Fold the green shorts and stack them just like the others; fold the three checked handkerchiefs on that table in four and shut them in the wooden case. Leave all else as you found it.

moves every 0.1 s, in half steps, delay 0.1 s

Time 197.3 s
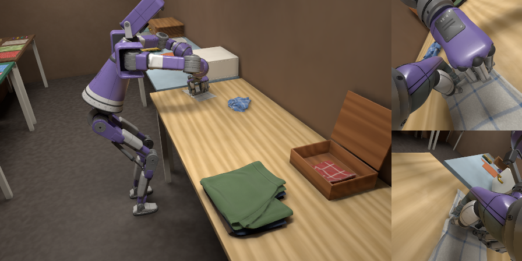C529 R479699740500600500451500587001t514535626i522551626m504552626r487549622e485622653 L497698750501600500451501587002t514463626i521445626m504448626r488444621e428621806

Rt502517495i499492497m500496498 Lt501496499i500507499m500502499r500504500
R500506498t504529489i498487494m501494496 Li500508498r500504500
Rt505538483i497482491m501492494 Lt502481494i499509497m501507497r500506500
Lt503469488i498514493m501510495
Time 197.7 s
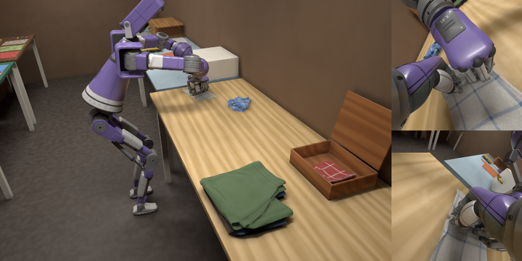C529 R479699740500600500451500587000t514536625i521550625m504551626r487548622e485622653 L497698750501600500451501587000t515463626i522448626m504449626r488449621e428621806

Lt505460481i497519490m501513493
Li498520490
hold
hold
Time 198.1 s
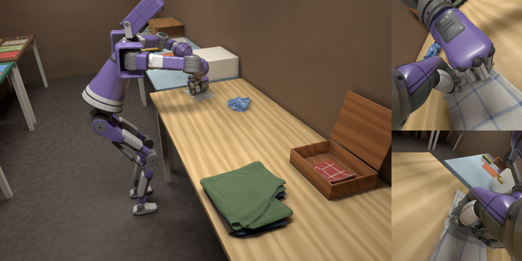C529 R479699740500600501451500587000t514537625i522550625m505551626r487548622e485622653 L497698750501600500451501587000t515461626i522447626m504449626r488453621e428621806

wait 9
R498500498 L498500502
R498492498 L498492502
R498482498 L500482502
R498474500 L502472502
R500470500 L502468502
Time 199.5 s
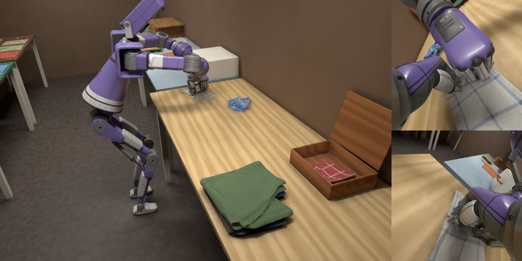C529 R479696740500600500450500587000t514538625i522550625m505551625r487549622e485620653 L496696750500600500451500587000t516460626i522447626m504450626r488453621e427619806

R500470498 L500470502
R500476498 L500476502
R500484500 L502482502
R498492500
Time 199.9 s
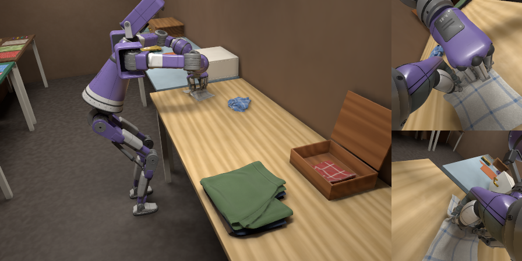C529 R479690740500600500450500587000t514538625i522550625m505551625r487549622e485617652 L496690750501600500451501587000t516460626i522446626m504450626r488453621e427617807

L500498502
hold
hold
hold
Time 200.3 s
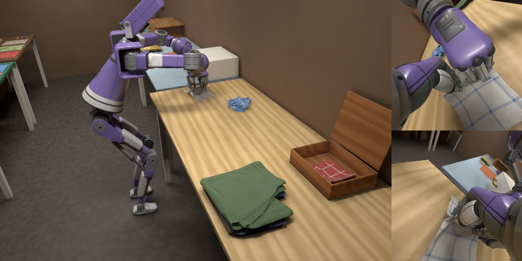C529 R479689740500600500451500587000t514538625i522550625m505551625r487549622e485617651 L496689750500600500451501587000t516460626i522446626m504450626r488453621e427617807

hold
R500488500 L502486502
R500472500e502476498 L502470502e500480500
R500454500500502500500 L502454502500502500500e498472502
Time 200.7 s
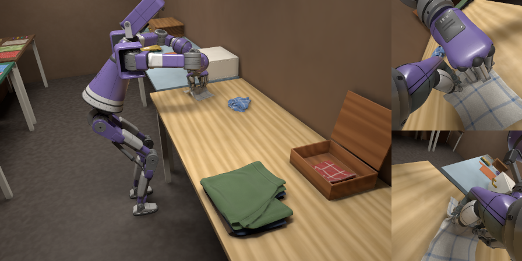C529 R479686740500600500451500587000t514538625i522550625m505551625r487549622e485614651 L497686750500600500451500587000t516460626i522446626m504450626r488453621e427615808

R502444500 L504442501e498470502
R504438499 L506436501
R504440501500502500500 L506438501
R506436501500504500500 L510436501500504500500
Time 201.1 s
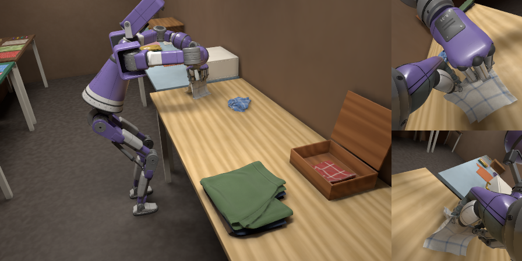C529 R480673740500600501452500588000t514538625i522550625m505551625r487549622e485607650 L498673750500600500452501588000t516460626i522446626m504450626r488453621e426609808

R508440501498506500500e498466496 L512438500500506500500
R514440502498510500500e496462497 L518436500500510500500e516474486
R521442503500512502500e498466496 L524440499502512500500
R529444504502514500500 L534442498502514500500
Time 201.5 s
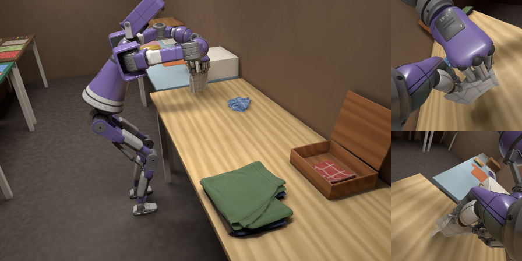C529 R483660741500600500457500590000t514538625i522550625m505551625r487549622e484600649 L501660750501600500458500591000t516460626i522446626m504450626r488453621e428603806

R531450504500514500500 L538450497500514502500
R535452506500514500500 L542448495500514500500
R535456506500512500500 L540452495500512498500
R529464504500510500500 L534462498500510500500
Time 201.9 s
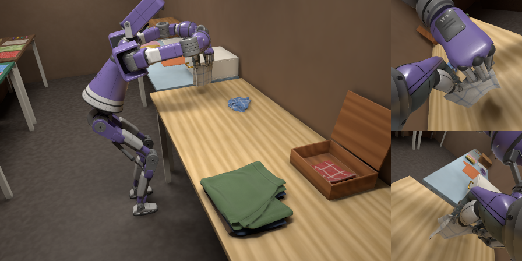C529 R490649742500600500466500594000t514538625i522550625m505551625r487549622e483595649 L509649749500600500467500594000t516460626i522446626m504450626r488453621e436601798

R523474503500508500500 L526474499500506500500
R512488502 L514488498
hold
hold
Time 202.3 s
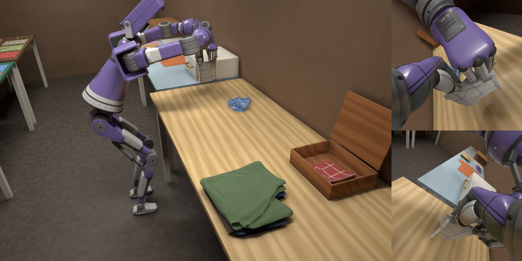C529 R493646742500600500470500595000t514538625i522550625m505551625r487549622e483594650 L513646748500600500470500595000t516460626i522446626m504450626r488453621e439601794

hold
hold
L500500502500502500500
hold
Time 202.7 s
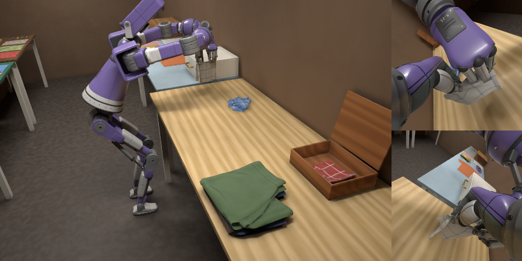C529 R493645742500600500470500595000t514538625i522550625m505551625r487549622e483594650 L513646748500600500470500596000t516460626i522446626m504450626r488453621e439601794

L500500500
hold
hold
hold
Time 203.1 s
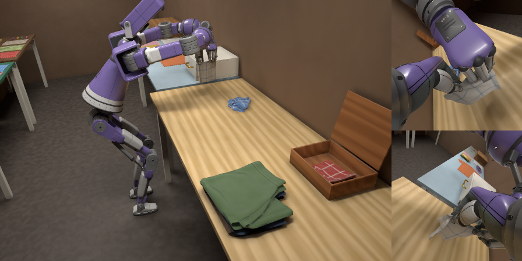C529 R493646742500600500470500595000t514538625i522550625m505551625r487548622e483594650 L513645748500600500471500596000t516460626i522446626m504450626r488453621e439601794

hold
hold
hold
hold
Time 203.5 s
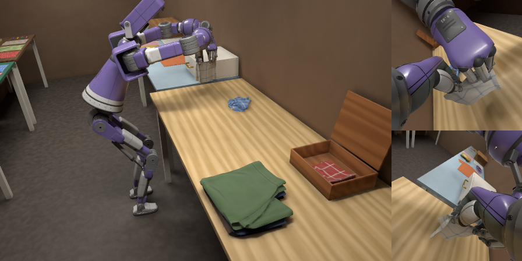C529 R493646742500600500470500595000t514538625i522550625m505551625r487548622e483594650 L513646748500600500471500596000t516460626i522446626m504450626r488453621e439601794

hold
B500498500
B501496500
B501495500
B501493500
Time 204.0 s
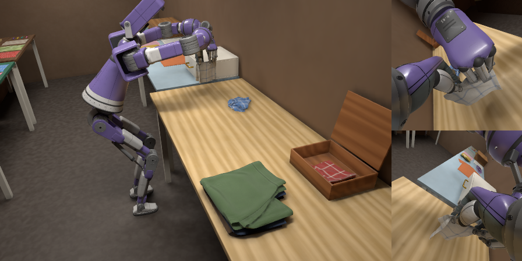C529 R494646741500600500470500595000t514538625i522550625m505551625r487548622e484594648 L513645747500600499471500596000t516460626i522446626m504450626r488453621e440601793

B501492500
B501491500
B501489500
B502487500
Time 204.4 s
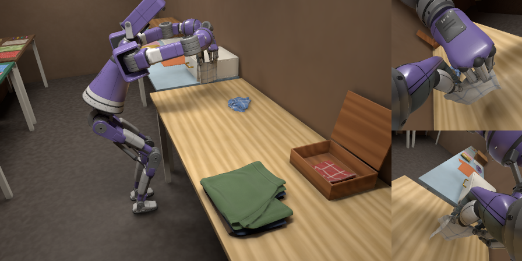C529 R495646738500600500470500595000t514538625i522550625m505551625r487548622e485594645 L515646744500600499471500596000t516460626i522446626m504450626r488453621e441601789

B502486500
B502485500
B502484501
B502482501
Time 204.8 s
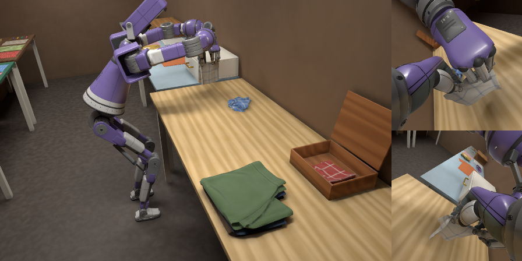C529 R498646732500600500470500595000t514538625i522550625m505551625r487548622e488594639 L517646738500600500471500596000t516460626i522446626m504450626r488453621e444601783

B502480500
B503479500
B503478500
B503477500
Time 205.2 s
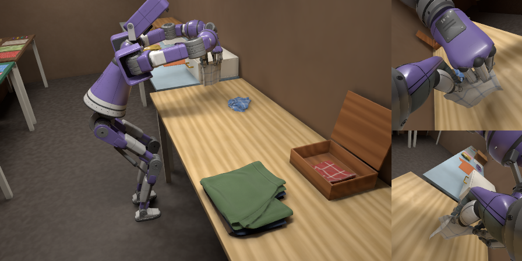C529 R502646724500600500469500595000t514538625i522550625m505551625r487548622e492594630 L521645730500600500470500596000t516460626i522446626m504450626r488453621e448601775

B503476500
B504475501
B504473501
B504472500
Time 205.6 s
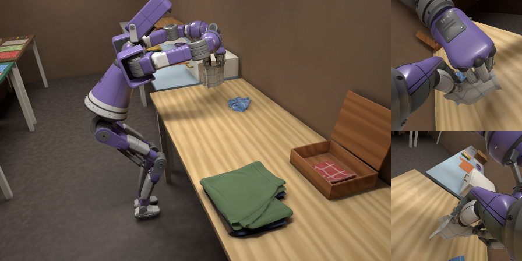C529 R506646715500600500469500595000t514538625i522550625m505551625r487548622e497594620 L526645721500600500470500595000t516460626i522446626m504450626r488453621e453601765

B504470500
B504470500
B504469501
B504468501
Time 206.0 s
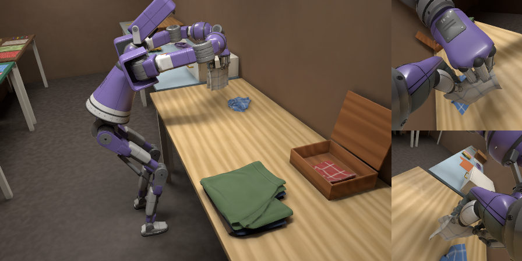C529 R512646703500600500469500595000t514538625i522550625m505551625r487548622e503594608 L531646709500600500470500595000t516460626i522446626m504450626r488453621e458601753

B504467500
B504466500
B504465500
B505465501
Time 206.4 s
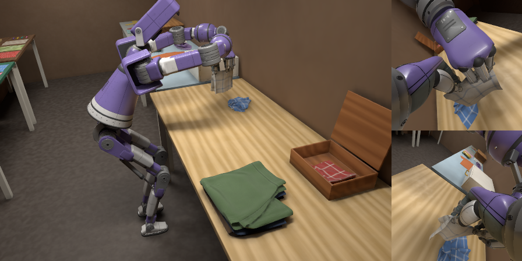C529 R518646689500600500469500595000t514538625i522550625m505551625r487548622e509594595 L537646695500600499470500595000t516460626i522446626m504450626r488453621e464601739

B505465501
B505464500
B505463500
B505462501
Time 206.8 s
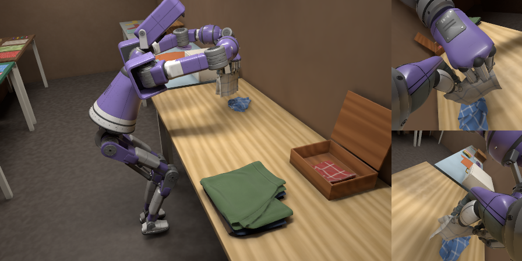C529 R525646675500600500469500595000t514538625i522550625m505551625r487548622e516594580 L544646681500600500470500595000t516460626i522446626m504450626r488453621e471601725

B505461501
B505461500
B505461500
B505461501
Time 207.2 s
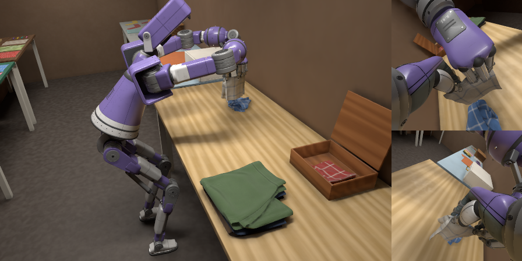C529 R533646659500600500469500595000t514538625i522550625m505551625r487548622e524594564 L552646665500600500470500595000t516460626i522446626m504450626r488453621e479601709

B505461501
B505460500
B506459500
B506459501
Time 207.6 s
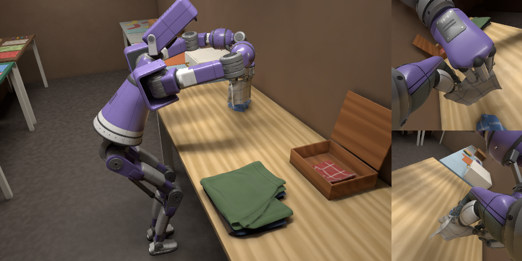C529 R540646644500600500469500595000t514538625i522550625m505551625r487548622e532594549 L559646650500600499470501595000t516460626i522446626m504450626r488453621e486601693

B505459501
B505459500
B505459500
B505459501
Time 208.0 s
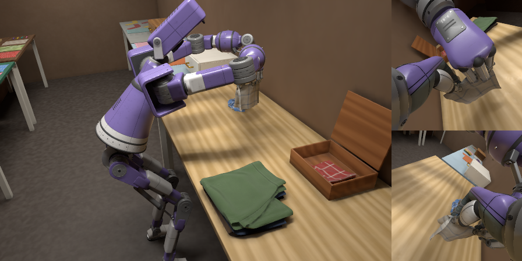C529 R548646627500600500469500595000t514538625i522550625m505551625r487548622e540594532 L567645633500600499470501595000t516460626i522446626m504450626r488453621e494601676

B506460501
B506461500
B505461500
B505460501
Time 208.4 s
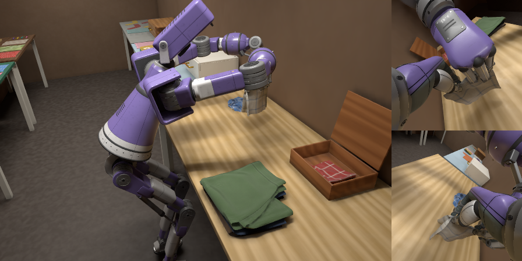C529 R556646611500600500468500595000t514538625i522550625m505551625r487548622e547594516 L575646617500600500469500595000t516460626i522446626m504450626r488453621e502601660

B505460501
B505462500
B505462500
B505462500
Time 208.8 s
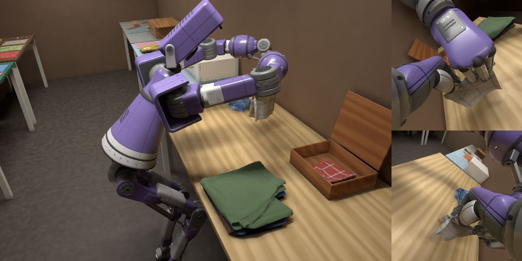C529 R563646596500600500468500595000t514538625i522550625m505551625r487548622e555594501 L582646602500600500469500595000t516460626i522446626m504450626r488453621e509601645

B505462501
B505464501
B505464500
B505464500
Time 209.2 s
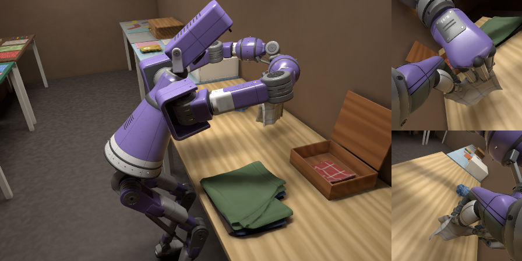C529 R570646581500600500468500595000t514538625i522550625m505551625r487548622e562594486 L589646587500600500469500595000t516460626i522446626m504450626r488453621e516601630

B504465501
B504466501
B504468500
B504469500
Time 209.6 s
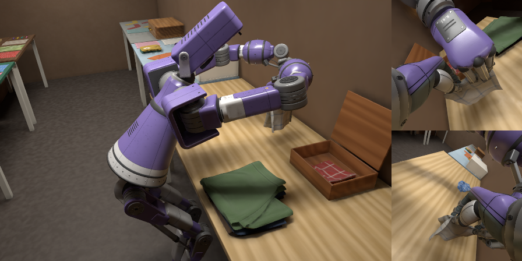C529 R577646567500600500468500595000t514538625i522550625m505551625r487548622e569594473 L596645573500600500469500595000t516460626i522446626m504450626r488453621e522601616

B504469500
B504470500
B504471501
B504472501
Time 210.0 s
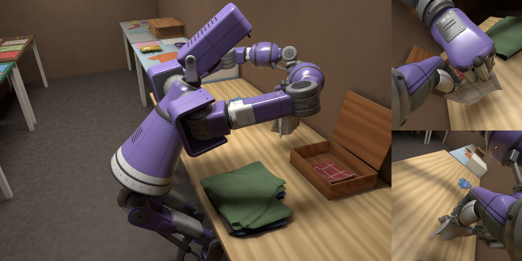C529 R583646555500600500468500595000t514538625i522550625m505551625r487548622e575594461 L602646561500600500469500595000t516460626i522446626m504450626r488453621e528601604

B504473500
B503475500
B503477500
B503477500
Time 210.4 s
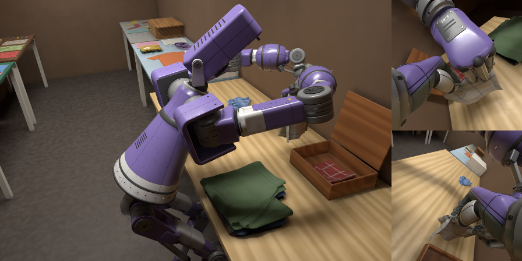C529 R588646544500600500468500595000t514538625i522550625m505551625r487548622e580594450 L607646551500600500469500595000t516460626i522446626m504450626r488453621e533601594

B503478500
B503480501
B502481501
L500500502 B502483500
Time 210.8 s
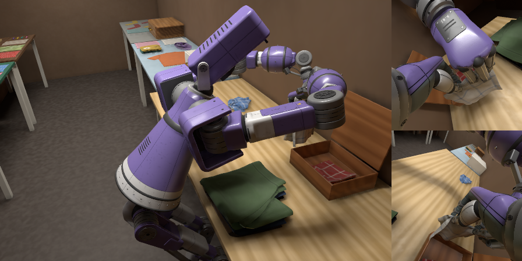C529 R592646536500600500468500595000t514538625i522550625m505551625r487548622e584594442 L611646542500600500469500595000t516460626i522446626m504450626r488453621e537601586

B502484500
B502485500
B502486500
B502488500
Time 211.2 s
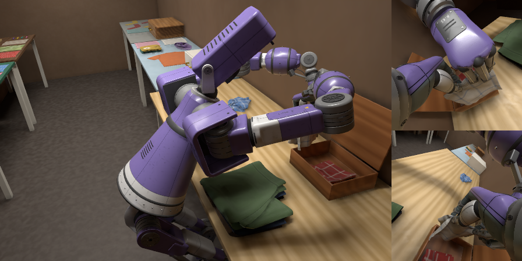C529 R595646530500600500468500595000t514538625i522550625m505551625r487548622e587594436 L614646536500600500469500595000t516460626i522446626m504450626r488453621e540601580

B501490500
B501491500
B501492500
B501494500
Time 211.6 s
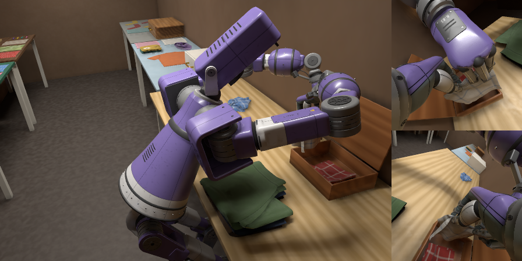C529 R597646526500600500468500595000t514538625i522550625m505551625r487548622e589594432 L616646532500600500469500595000t516460626i522446626m504450626r488453621e542601576

B501495500
hold
B500499500
hold
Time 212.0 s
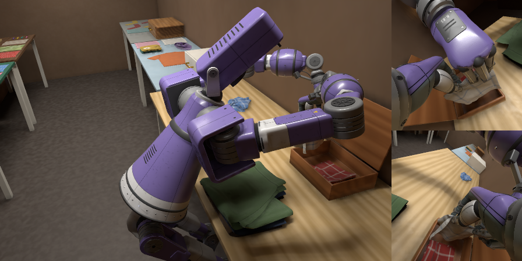C529 R598646524500600500468500595000t514538625i522550625m505551625r487548622e589594431 L617646530500600500469500595000t516460626i522446626m504450626r488453621e543601575

hold
hold
hold
R500500500 L500500500
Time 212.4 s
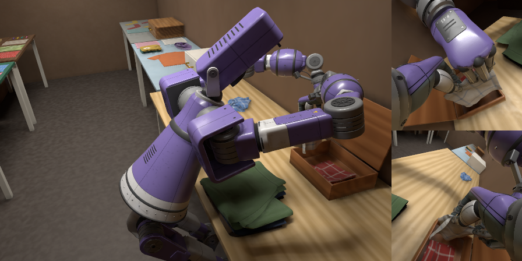C529 R598646524500600500468500595000t514538625i522550625m505551625r487548622e589594431 L617646531500600500469500595000t516460626i522446626m504450626r488453621e542601575

hold
hold
hold
hold
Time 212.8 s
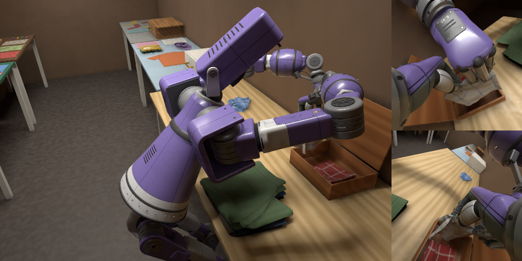C529 R598646524500600500468500595000t514538625i522550625m505551625r487548622e589594431 L617646530500600500469500595000t516460626i522446626m504450626r488453621e542601575

hold
hold
hold
hold
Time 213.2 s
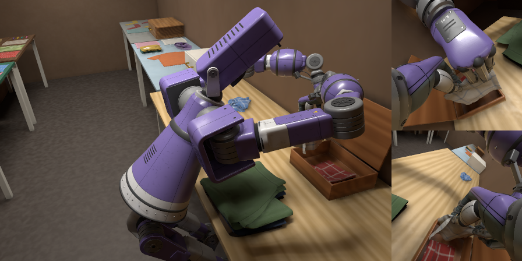C529 R598646524500600500468500595000t514538625i522550625m505551625r487548622e589594431 L617646530500600500469500595000t516460626i522446626m504450626r488453621e542601575

hold
hold
R508504501500500498500 L508506501502500498500
R516512502501502496500 L518512500501502496500
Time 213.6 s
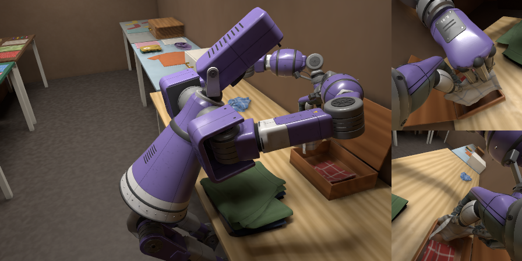C529 R598646524500600500468500595000t514538625i522550625m505551625r487548622e590595432 L617646531500600500469500595000t516460626i522446626m504450626r488453621e543601574

R524522501503504494500 L526522499503502494500
R526530501503504492500 L528532500505502491500
R520538501507502491500 L522538501507502489500
R512544502511502491500 L514544502511500491500
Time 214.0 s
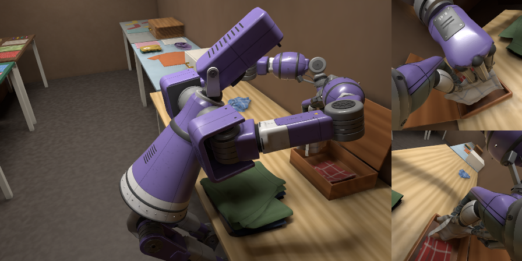C529 R604651525506600502470499595000t514538625i522550625m505551625r487548622e590598431 L623651530506600502470499595000t516460626i522446626m504451626r488453621e545605572

R506546499513500492500e504524483 L508546501513500492500
R504548498513498494500 L506548499515500492500e500504500
R504548498520498495500 L504546499520498495500
R503546496526498499500 L503542496524496499500
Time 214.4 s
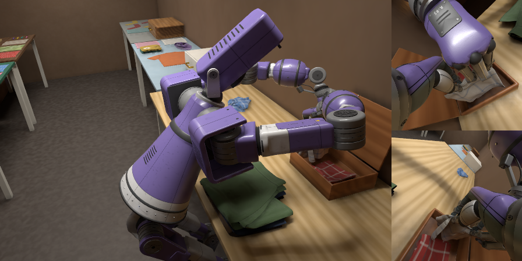C529 R605661525511599512469492595000t514538625i522550626m505551625r487548622e591605426 L625661531511599513470491595000t516460626i522446626m504451626r488453621e546606571

R504544485523498503500 L504544487523496503500
R507532479519498504500 L507532479517498504500
R508524471510498503500 L510524470510498503500
R509520461 L513518462
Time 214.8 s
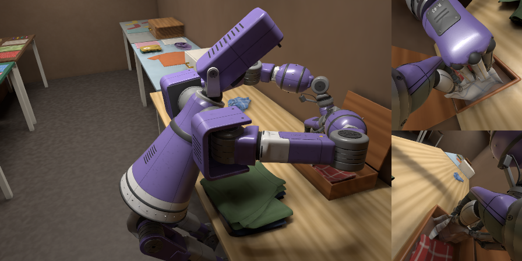C529 R607669522509596527468477592000t514538625i522550626m505551625r487548621e590616418 L626670528509596527468477592000t516460626i522446626m504451626r488453621e550606564

R511518458498500498500 L513516458498500496500
R513520458495500495500 L513518458493502495500e510510481
R511520460493502495500 L511522462493502495500
R513522460492502497500 L513524462493502495500
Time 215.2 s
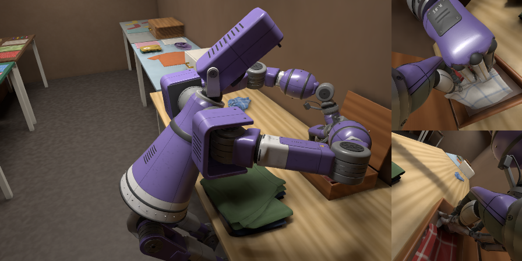C529 R609674513511596526467479592000t514538625i522550626m505551625r487548621e588618412 L629673519511596525467479592000t516460626i522446626m504451626r488453621e553609559

R511526462491502495500 L513526462491502495500
R510528465491502495500e496492484 L512528466491502495500
R510530466489502495500 L510532468489502493500
R510532466489502495500 L510532468489502493500
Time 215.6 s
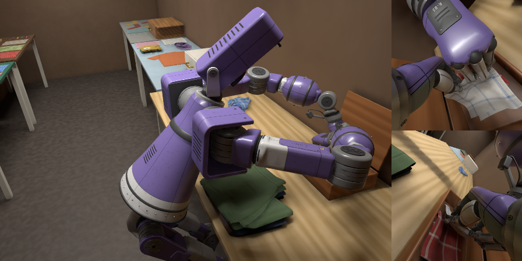C529 R612679505515597519468486594000t514538625i522550626m505551625r487548621e587617408 L631680511514597519468486594000t516460626i522446626m504451626r488453621e555615556

R510532468489502495500 L510532468491502495500
R508534469491502495500 L510534468491502495500
R508536469491504495500 L510536470491502493500
R508534471491504495500 L509536473491504493500
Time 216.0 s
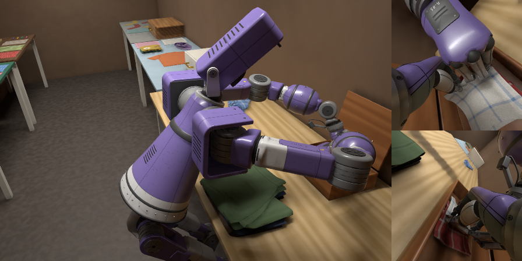C529 R614687498518598512469494595000t514538625i522550626m505551626r487548621e586619406 L633687503518598512469494595000t516460626i522446626m504451626r488453621e555622552

R507528479491502495500 L507530479493502495500
R504520485 L506520485496500497500
R501510492498500498500 L503510494
hold
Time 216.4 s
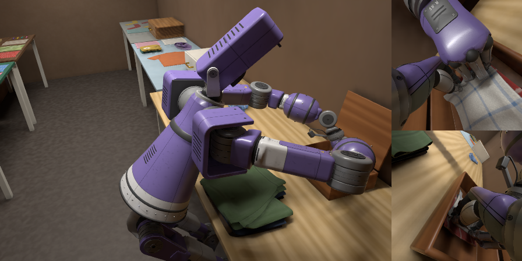C529 R616693493521597507470500595000t514538625i522550626m504551626r487548621e585620405 L635692499521597507470500595000t516460626i522446626m504451626r488453621e556627549

hold
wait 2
Rt504531485i497484492m500493495r500501500 L502500500t503468485i498518492m500508495r499498500
R500498498t503514493i498497497m500502498r500509501 L502500498t501486493i499505497m500498498r499490501
R501498494t501494499i499512500m500514500r500516501 L501500496t500508498i501491499m500486500r500484501e503494494
